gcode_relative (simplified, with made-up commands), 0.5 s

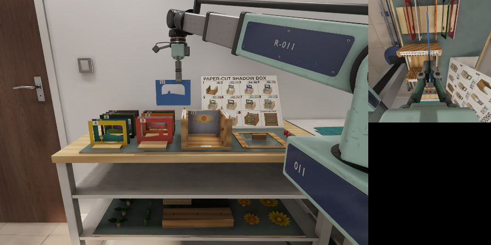R 383 -596 1075, 0 0 -100, -3 -100 0, 1. Base. Camera 371 268 1108, -1 -97 -25, -100 1 -1

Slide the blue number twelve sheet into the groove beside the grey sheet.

G91 G1 X-101.2 Y-2.0 Z-10.1 A0.0 B0.0 C0.0 S0.0
